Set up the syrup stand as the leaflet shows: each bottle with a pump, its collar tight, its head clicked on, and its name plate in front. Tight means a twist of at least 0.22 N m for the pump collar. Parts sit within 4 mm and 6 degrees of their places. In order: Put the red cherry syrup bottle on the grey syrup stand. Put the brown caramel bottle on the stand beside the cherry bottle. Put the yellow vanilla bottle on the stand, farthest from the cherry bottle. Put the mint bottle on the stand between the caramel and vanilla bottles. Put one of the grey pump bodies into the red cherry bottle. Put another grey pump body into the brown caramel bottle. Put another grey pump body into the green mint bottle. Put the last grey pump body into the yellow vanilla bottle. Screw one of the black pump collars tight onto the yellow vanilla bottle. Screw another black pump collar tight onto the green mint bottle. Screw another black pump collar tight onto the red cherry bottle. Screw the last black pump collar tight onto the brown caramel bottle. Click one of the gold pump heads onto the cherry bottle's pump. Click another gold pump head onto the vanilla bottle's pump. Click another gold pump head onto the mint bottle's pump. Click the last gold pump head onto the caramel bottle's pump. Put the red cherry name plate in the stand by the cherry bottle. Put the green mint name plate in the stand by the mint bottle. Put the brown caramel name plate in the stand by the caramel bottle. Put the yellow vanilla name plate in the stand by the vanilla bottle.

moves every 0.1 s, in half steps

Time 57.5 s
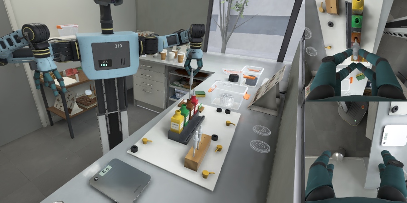C527 R392578432500600500584500446112t519434631i519566631m481566631r481434631e324548457 L555585505500600500412500547009t519511631i519486631m481495628r481507628e546548578

L498576501
L499590502
L499598504e492500508
L497594503
L497584503
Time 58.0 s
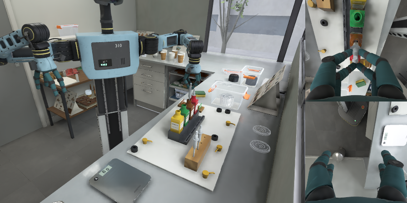C527 R392578432500600500584500446112t519434631i519566631m481566631r481434631e324548457 L555603505500600500412499547009t519511631i519486631m481495628r481507628e544547580

L497572503
L499562504
L499556502
L499548502
L498532501i499512495
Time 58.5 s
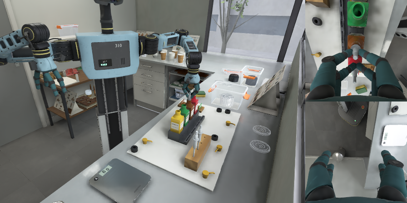C527 R392578432500600500584500446112t519434631i519566631m481566631r481434631e324548457 L555619505500600500412500547009t519511631i519486631m481495628r481507628e545546579

L498514501i499512495
Li499513495
Li499512495
Li499512495
Lt500495498i499509497m500503499r500497499
L499498502t500498499i500503499m500501499r500499499
L499496502t500501500i500499500m500499500r500501500
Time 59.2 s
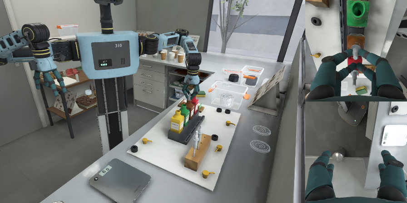C527 R392578432500600500584500446112t519434631i519566631m481566631r481434631e324548457 L555620505500600500412500547009t519512631i519486631m481494628r481507629e546546579

Lt500503500i500497500m500497500r500503500
L499496502t500505500i500495500m500495500r500505500
Lt500509500i500491500m500489502r500509502
L499494502t500507500i500495500m500489502r500510502
L498476501t500504500m500491502r500508502
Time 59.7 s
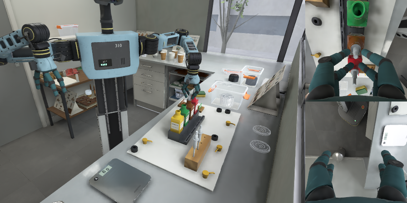C527 R392578432500600500584500446112t519434631i519566631m481566631r481434631e324548457 L555619505500600500412500547025t519520631i519479631m481485630r481515630e545546579

L498456499t500504500i500497500m500491501r500508501e495506505
L499438489r500506501e501508498
Re501502498 L499434473i500498500e516512480
L498450433e548512441
L498468396e573518402
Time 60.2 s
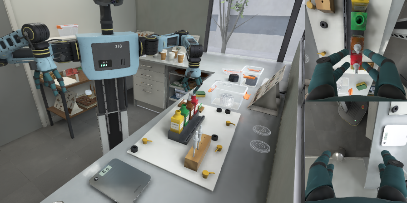C527 R391578432500600500584500446112t519434631i519566631m481566631r481434631e324548457 L555607500500600500412500547032t519524631i519476631m481477631r481523631e548548576

L498484366m500499500
L500486352
L497488348
L495486347
L494486349
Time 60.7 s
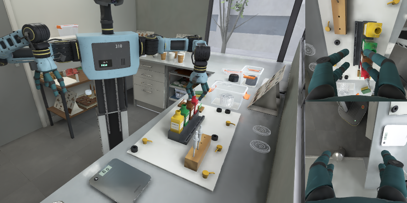C527 R392578432500600500584500446112t519434631i519566631m481566631r481434631e324548457 L555604468499600501412499547032t519524631i519476631m481476631r481523631e562552544

L494484349
L494486349
L495494353e474500356
L497520377
L498548410
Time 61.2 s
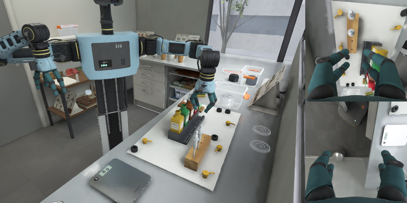C527 R392578432500600500584500446112t519434631i519566631m481566631r481434631e324548457 L554603435499600501412498547032t519524631i519476631m481476631r481523631e560554511

L499562450
L501560482
L502540499
hold
hold
